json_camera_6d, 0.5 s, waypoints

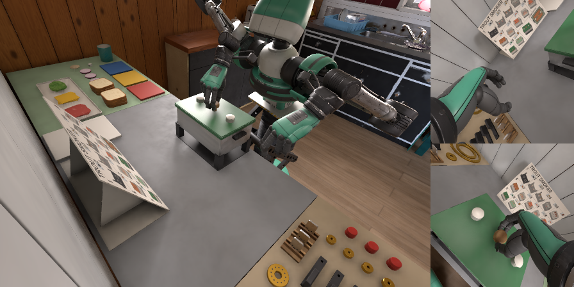R -1 -148 853, -7 75 65, -48 55 -68, 28, tips 13 25 124, 24 68 125, 6 68 125, -10 42 56, -22 41 51. L 168 21 619, -7 76 65, 94 -17 30, 45, tips 15 -17 124, 24 -77 125, 6 -76 126, -10 -40 66, -21 -39 60. Base. Camera 638, 7 -76 -65
{"right": {"position": [-0.001, -0.148, 0.853], "rotation": [0.874, 0.361, -0.325, -0.481, 0.550, -0.682], "gripper": 0.028, "thumb": [0.013, 0.025, 0.124], "index": [0.024, 0.068, 0.125], "middle": [0.006, 0.068, 0.125], "ring": [-0.010, 0.042, 0.056], "little": [-0.022, 0.041, 0.051]}, "left": {"position": [0.168, 0.021, 0.619], "rotation": [-0.333, -0.630, 0.702, 0.940, -0.166, 0.297], "gripper": 0.045, "thumb": [0.015, -0.017, 0.124], "index": [0.024, -0.077, 0.125], "middle": [0.006, -0.076, 0.126], "ring": [-0.010, -0.040, 0.066], "little": [-0.021, -0.039, 0.060]}, "base": [0.000, 0.000, 0.000]}

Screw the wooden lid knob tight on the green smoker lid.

{"right": {"position": [-0.004, -0.147, 0.853], "rotation": [-0.022, 0.656, -0.755, -0.996, -0.076, -0.037], "gripper": 0.013, "thumb": [0.017, 0.047, 0.118], "index": [0.023, 0.060, 0.123], "middle": [0.006, 0.059, 0.122], "ring": [-0.011, 0.042, 0.056], "little": [-0.021, 0.041, 0.051]}, "left": {"position": [0.167, 0.022, 0.619], "rotation": [-0.333, -0.630, 0.701, 0.940, -0.167, 0.297], "gripper": 0.044, "thumb": [0.015, -0.017, 0.124], "index": [0.023, -0.077, 0.125], "middle": [0.006, -0.076, 0.126], "ring": [-0.010, -0.040, 0.066], "little": [-0.021, -0.039, 0.060]}, "base": [0.000, 0.000, 0.000]}
